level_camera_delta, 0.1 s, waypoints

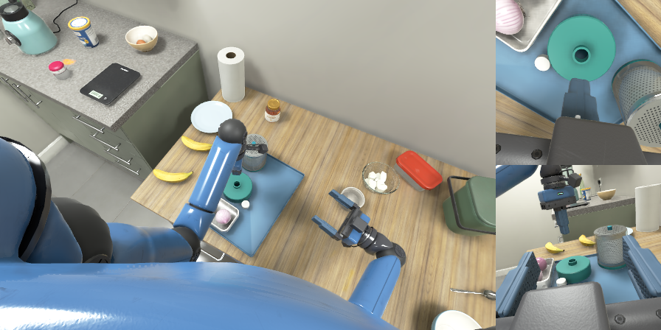R 236 704 255, -78 -13 61, 62 -1 78, 94. L -41 749 400, 0 100 0, 8 0 100, 0. Base. Camera 917, 0 87 49, 100 0 0

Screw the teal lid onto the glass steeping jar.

R500500500500500500500 L499528502500501500525 B500500500
